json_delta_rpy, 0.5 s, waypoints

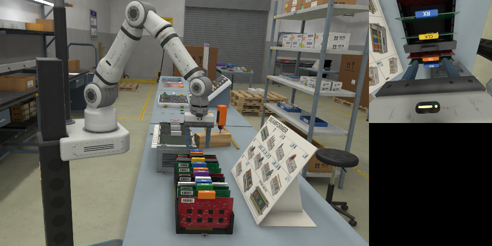R 337 -407 168, 0 0 -100, -91 42 0, 64. Base. Camera -250 -1379 549, 46 85 -26, 88 -46 5

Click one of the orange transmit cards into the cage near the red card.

{"arm": {"position": {"x": 0.2, "y": 2.5, "z": -37.6}, "rotation": {"roll": -0.1, "pitch": 0.0, "yaw": 0.0}}, "base": {"forward": 0.2, "left": 0.0, "turn_left": 0.0}}
